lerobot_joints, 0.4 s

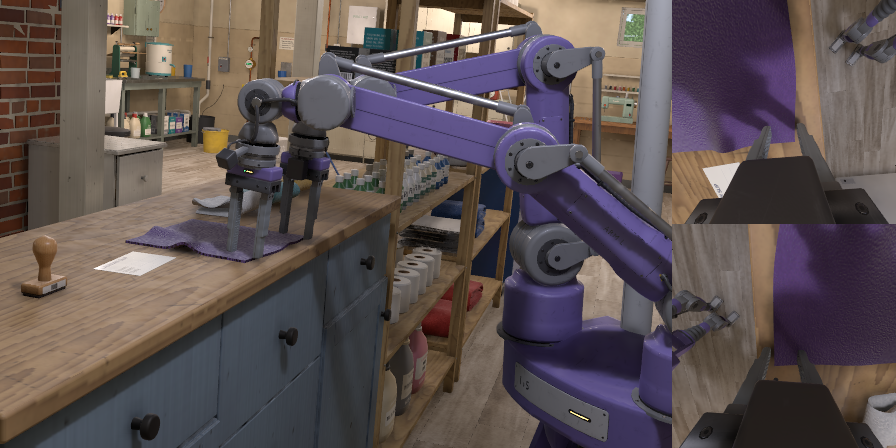R joints 22 4 101 0 82 -62, 408 -351 1049, 4 -6 -100, 64 -76 7, 38. L joints -36 51 76 -2 82 -104, 553 -229 1050, 5 -6 -100, -64 77 -7, 37. Torso joints 323. Camera 1070 1073 1381, -45 -87 -20, -89 45 8
{"right_j1.pos": 21.8, "right_j2.pos": 3.6, "right_j3.pos": 100.8, "right_j4.pos": -0.3, "right_j5.pos": 81.9, "right_j6.pos": -61.8, "right_grip.pos": 48, "left_j1.pos": -35.7, "left_j2.pos": 50.5, "left_j3.pos": 75.6, "left_j4.pos": -1.8, "left_j5.pos": 81.9, "left_j6.pos": -104.5, "left_grip.pos": 46, "t1.pos": 322.8}

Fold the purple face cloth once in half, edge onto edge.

{"right_j1.pos": 21.6, "right_j2.pos": 3.7, "right_j3.pos": 101.8, "right_j4.pos": -0.4, "right_j5.pos": 81.6, "right_j6.pos": -61.6, "right_grip.pos": 40, "left_j1.pos": -35.7, "left_j2.pos": 50.0, "left_j3.pos": 77.1, "left_j4.pos": -1.8, "left_j5.pos": 81.7, "left_j6.pos": -104.4, "left_grip.pos": 41, "t1.pos": 322.7}
